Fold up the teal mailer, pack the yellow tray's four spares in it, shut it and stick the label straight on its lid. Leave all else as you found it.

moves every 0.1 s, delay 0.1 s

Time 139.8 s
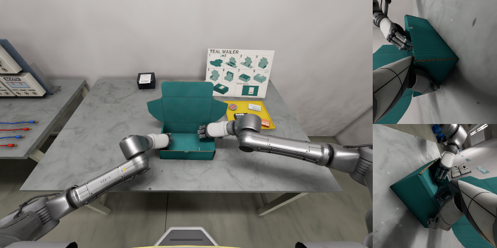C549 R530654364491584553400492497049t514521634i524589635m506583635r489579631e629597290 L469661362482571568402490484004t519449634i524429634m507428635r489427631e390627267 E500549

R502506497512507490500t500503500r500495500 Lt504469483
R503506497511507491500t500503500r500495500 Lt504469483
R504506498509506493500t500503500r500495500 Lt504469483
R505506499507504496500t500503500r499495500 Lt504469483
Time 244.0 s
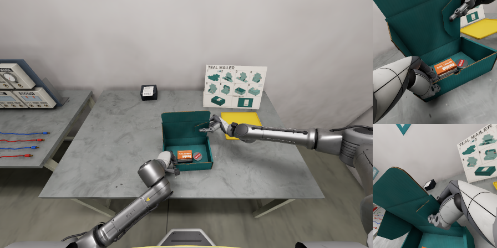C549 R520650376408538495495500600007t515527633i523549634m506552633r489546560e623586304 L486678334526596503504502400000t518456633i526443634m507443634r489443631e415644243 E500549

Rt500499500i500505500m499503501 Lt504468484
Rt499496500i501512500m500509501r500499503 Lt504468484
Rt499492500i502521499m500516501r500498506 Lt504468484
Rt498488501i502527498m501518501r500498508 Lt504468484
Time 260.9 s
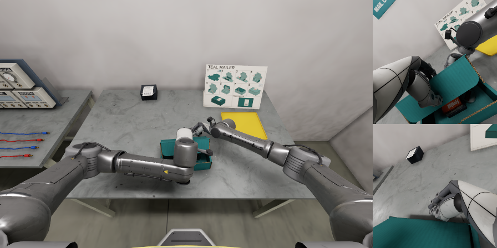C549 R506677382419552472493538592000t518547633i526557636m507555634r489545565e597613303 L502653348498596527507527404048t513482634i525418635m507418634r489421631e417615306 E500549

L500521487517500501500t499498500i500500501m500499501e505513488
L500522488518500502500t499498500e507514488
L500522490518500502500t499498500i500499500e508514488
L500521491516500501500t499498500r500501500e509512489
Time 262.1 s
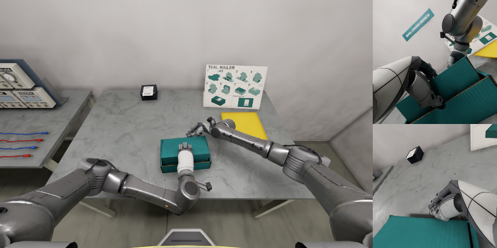C549 R506678382419552472493538592000t518547633i526557636m507555634r489545565e597613303 L503665341495584555507555417050t513483634i525417636m507417635r489420632e421623298 E500549

R500496500 L501496493482499498500t499498499i500502499m500501500e497497503
R503480505501498499500 L501497493482499498500t499499499i500503499m500502500e497497503
R508463510503495498500 L501498494481499498500t500499500i500502500
R517462508506491495500 L500500495481500498500t500501501i500498501m500501500r500495500
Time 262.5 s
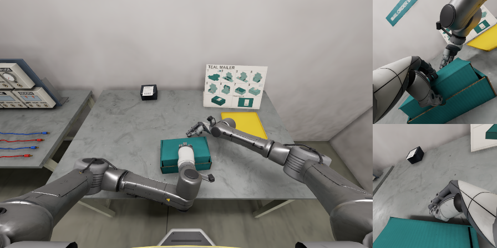C549 R507672383420553472491537593000t518547633i526557636m507555634r489545565e600609305 L504664338497595530510530405047t513481634i525419635m507416635r489421632e420622299 E500549

R524471501507489493500 L500502496482500498500
R517483498505492495500 L500502497489500499500
hold
hold
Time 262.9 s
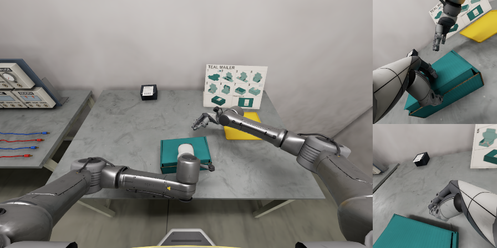C549 R515663384428561467483530594000t518547633i526557636m507555634r489545565e606602307 L504665336499600510511510401050t513482635i525416636m507415635r489416632e419622298 E500549

R510493497503495496500 L499503499493500499500
R522486494507490492500 L499507499486500498500m499502500
R529483493509488491500 L499511499485500498500
R529484492509488491500 L499513498489500499500
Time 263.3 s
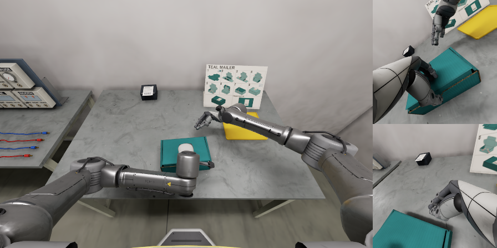C549 R521660383436568465476526594000t518547633i526557636m507555634r489545565e612597306 L504667335500600497511497401049t513482635i525416636m506416635r489416632e419622298 E500549

R529483493509488491500 L499508498
R528483493509488491500 L499502499499500499500m501499500
R528484493509488491500 Li500501500
R526486493508489491500 L499502499499500500500
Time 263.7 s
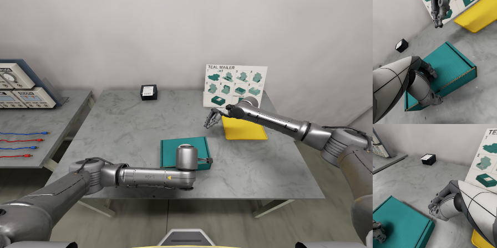C549 R534654381452581466463516592000t518547633i526557636m507555634r489545565e621589304 L504670335502600490511490401049t513482635i525416636m506417635r489416632e418623298 E500549

R516491495505493494500 Li500502500
R505496498t500501499
hold
hold
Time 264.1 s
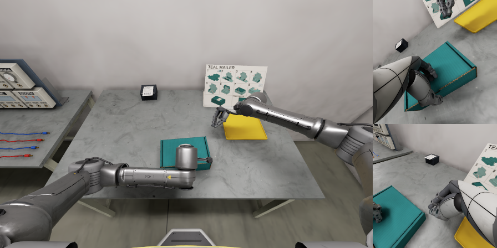C549 R541651380460586468457514589000t518547633i526557636m507555634r489545565e623586303 L504670336502600490511490401049t513482635i525416636m507416635r489416632e418623298 E500549

Li499502499
hold
R506500489502500498500 L499497498
R519502473505502496500 L499487498e500494507
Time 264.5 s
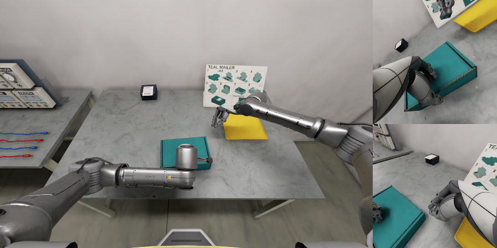C549 R541651378461587468457513589000t518546633i526556636m507555634r489545565e625586302 L504669335501599490511490401049t513482635i524418635m507416635r489416632e419623298 E500549

R529504459507503495500 L500475499i501499500e500491510
R532505454508503494500 L500465499501500500500i501499501e501490511
R532505454509503494500 L500465511502499497500t501495500i501502501m500504500r500504500e499489512
R531505455508503494500t500502500 L502473531505499493500t501494500i500506501m500505500r500505500e495488512
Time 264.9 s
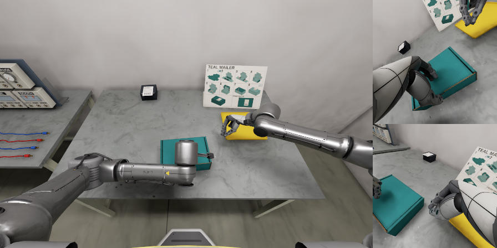C549 R555653362468593481462506592000t518546633i526556636m507555634r489545565e638585284 L504657337503600491511491401048t513481635i525417635m507417635r489417632e418619302 E500549

R530506456508503494500 L501479546507498490500t501494500i500505500m500505500r500505500e492487510
R530507457508503494500 L496480551508498489500t501494500i500506500m500505500r500506500e489487508
R531507455508503494500 L490480550509498490500i500505500m500505500r500505500e486487507
R531506454508503494500 L486480548510497491500t500496499i500503500m500501500e485488505
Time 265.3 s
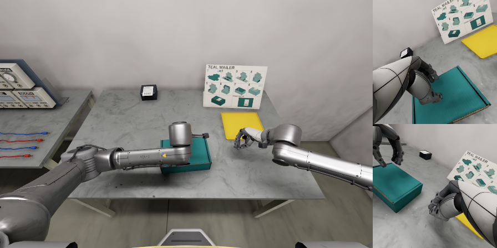C549 R569656344476597494467498594000t518547633i526557636m507555634r489545565e648585260 L504649358517598501513499401033t515474635i525425636m507424635r489424632e414613306 E500549

R531506454508503494500 L481480547510497493500t501488497i499507498m500504499e484488503
R531507455508504494500 L476482545510497494500t500500499i500501500m500502500e483489501
R532507456508504494500 L471484544511496495500t500502500i500499500e481491499
R532507456508503493500 L466485542511496496500e481492498
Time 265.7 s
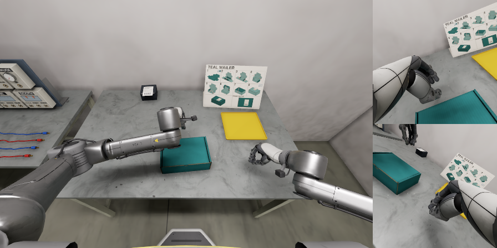C549 R583658326484599507471489595000t518547633i526557636m507555634r489545565e652584235 L495641378525595516518511402026t515470633i525428635m507427635r489426632e406608307 E500549

R531507456509503493500 L463486538510496497500e481492496
R531507456509503494500 L460487536510495498500t500501501e481493494
R525506464507503495500 L457489533510495499500e481493493
R513504481 L454491530510495500500e481494492
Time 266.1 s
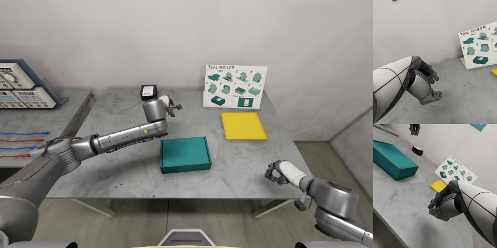C549 R596661310493598519474480594000t518547633i526557636m507555634r489545565e648583208 L479635395527592530524524406029t515472634i525426635m507427635r489426632e398605306 E500549

R503502495 L452494528509495501500e481495490
L450496526508495501500e482496490
L449497521508495502500e481497488
L447497516508494503500e482498487
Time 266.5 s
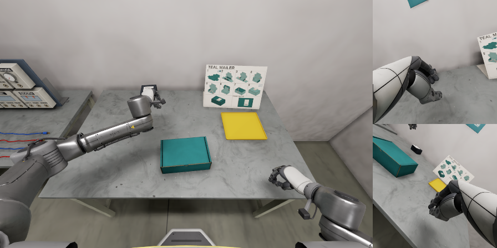C549 R597662309494598520474479594000t518547633i526557636m507555634r489545565e648584206 L458633406522588542530535411029t515472634i525426635m507427635r489426632e390602301 E500549

L447498513507494504500e483498487
L447499511507494504500e484498487
L446502508506494504500e485498486
L445504506505494505500e486499485
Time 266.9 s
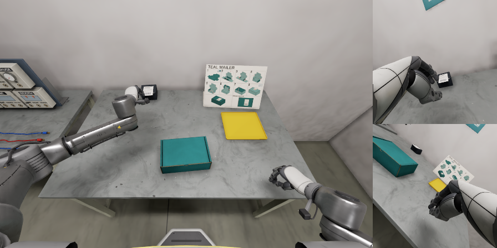C549 R597661309494598520474479594000t518547633i526557636m507555634r489545565e648584206 L435633412513585552535545418029t515472634i525426635m507427635r489426632e383601296 E500549

L445505503505494505500e486500484
L446506500505495506500e486500484
L446507496504495506500e487500484
L446508494503494506500e488500484
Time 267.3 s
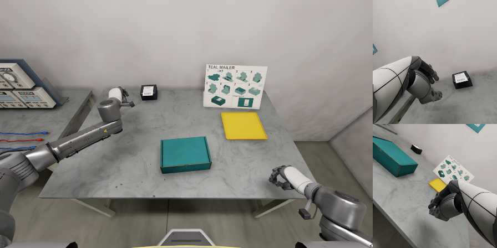C549 R597661309494598520474479594000t518547633i526557636m507555634r489545565e648584206 L412636413502582557537553423029t515472634i525426635m507427635r489426632e376600288 E500549

L447510492503494506500e489501484
L448511490502494507500e490501483
L448511487502494507500e490501483
L449512485501494507500e490500483
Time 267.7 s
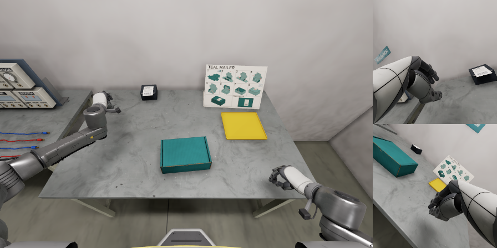C549 R597661309494598520474479594000t518547633i526557636m507555634r489545565e648584206 L389640409489580560538559428029t515472634i525426635m507427635r489426632e371600281 E500549

L450514482501495507500e491501482
L451514480500495507500e491500482
L453514478500495507500e491500482
L454515476500495507500e492501483
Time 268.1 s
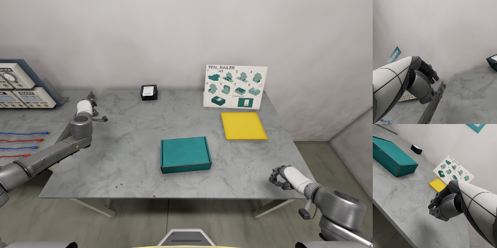C549 R597661309494598520474479594000t518547633i526557636m507555634r489545565e648584206 L368647402477578558537563431029t515472634i525426635m507427635r489426632e367600273 E500549

L464512480499496506500
L482505489
L496500497500499501500
hold
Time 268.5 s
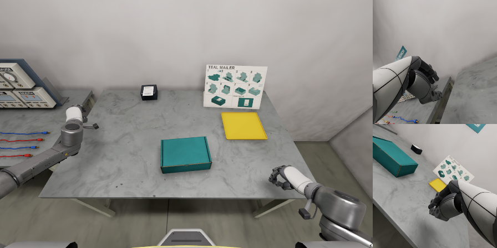C549 R597661310494598520474479594000t518547633i526557636m507555634r489545565e648584207 L358650396470577557536564432029t515472634i525426635m507427635r489426632e366600269 E500549

hold
hold
B501500499
Rt500501499 B505502491
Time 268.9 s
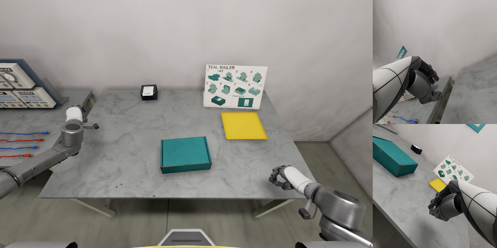C549 R597661310494598520474479594000t518547633i526557636m507555634r489545565e648584207 L358650396470577557536564432029t515472634i525426635m507427635r489426632e365600269 E500549

B513506476
B523509460
B531511446
B536513437
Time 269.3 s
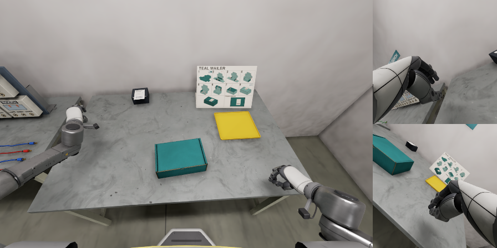C549 R597661310494598520474479594000t518546633i526556636m507555634r489545565e648584208 L358650397470577557536564432029t515472634i525426635m507427635r489426632e366600271 E500549

B539514431
B539514431
B537513436
B531512446
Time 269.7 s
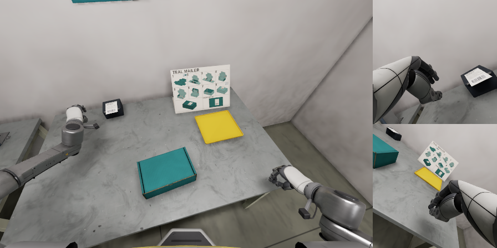C549 R597661309494598520474479594000t518546633i526556636m507555634r489545565e648584206 L358650396470577557536564432029t515472634i525426635m507427635r489426632e366600268 E500549

Rt500502500 B523509458
B514505475
hold
hold
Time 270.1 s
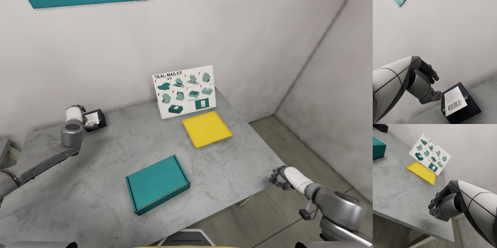C549 R597661308494598520474479594000t518547633i526557636m507555634r489545565e648583205 L358650395470577556536564432029t515472634i525426635m507427635r489426632e365600267 E500549

hold
hold
hold
hold
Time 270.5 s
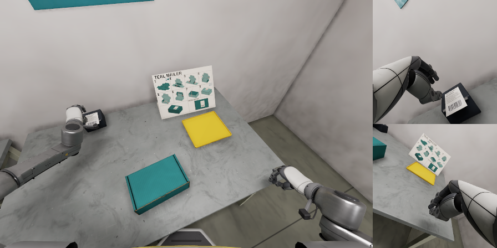C549 R597661310494598520474479594000t518547633i526557636m507555634r489545565e648584207 L358650397470577557536564432029t515472634i525426635m507427635r489426632e365600269 E500549

hold
hold
L503514493506500503500
L506530488511500506500
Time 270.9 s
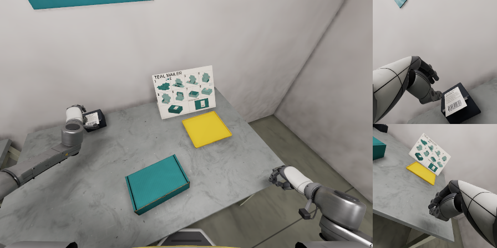C549 R597661309494598520474479594000t518547633i526557636m507555634r489545565e648584207 L358652396469574559535567434029t515472634i525426635m507427635r489426632e367603268 E500549

L508541486513500507500e523531499
L507540489513500507500e524525507
L503541497510500505500e527521518
L499538505506500503500
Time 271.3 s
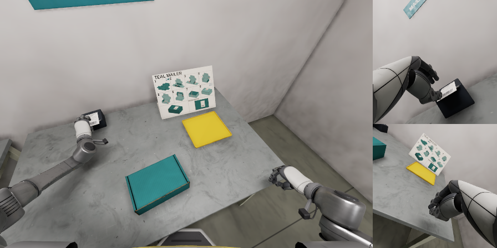C549 R597661310494598520474479594000t518547633i526557636m507555634r489545565e648584207 L360669393462560571528580447029t515472634i525426635m507427635r489426632e377614271 E500549

L495523511503500502500
L493507513
L491499514
L492499513
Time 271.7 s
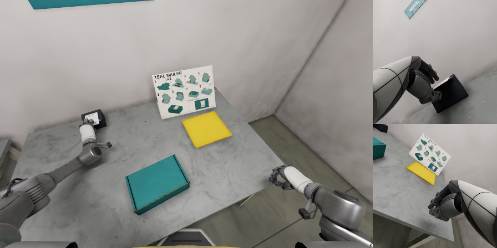C549 R597661309494598520474479594000t518547633i526557636m507555634r489545565e648584206 L357674398461557573526582450029t515472634i525426635m507427635r489426632e384616280 E500549

L496499508
hold
L499498499
Lt500497500i500501500m500502500r500502500
